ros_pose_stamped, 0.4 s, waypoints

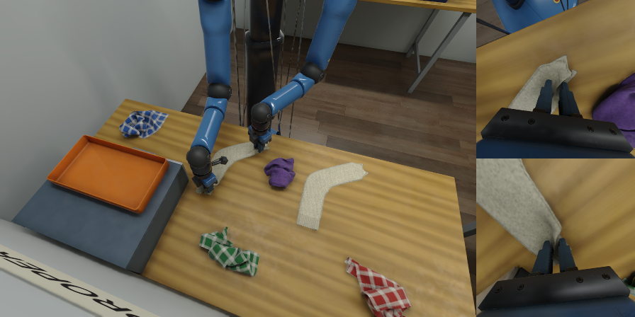R 460 -350 14, 0 0 -100, 84 54 0, 17. L 305 -104 14, 0 0 -100, 85 53 0, 18. Base. Camera 900 -262 885, -54 5 -84, 16 99 -4
right_pose: {position: {x: 0.4604, y: -0.3496, z: 0.0143}, orientation: {x: 0.482, y: 0.876, z: 0.001, w: 0.002}}
right_gripper: {position: 0.0171}
left_pose: {position: {x: 0.3048, y: -0.1038, z: 0.0144}, orientation: {x: -0.484, y: -0.875, z: 0.001, w: 0.001}}
left_gripper: {position: 0.0178}
base: {forward: 0.0000, left: 0.0000, turn_left: 0.000}

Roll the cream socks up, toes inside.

right_pose: {position: {x: 0.4536, y: -0.3530, z: 0.0111}, orientation: {x: 0.482, y: 0.876, z: -0.001, w: 0.000}}
right_gripper: {position: 0.0088}
left_pose: {position: {x: 0.2986, y: -0.1072, z: 0.0121}, orientation: {x: -0.485, y: -0.875, z: 0.001, w: 0.000}}
left_gripper: {position: 0.0082}
base: {forward: 0.0000, left: -0.0002, turn_left: 0.000}
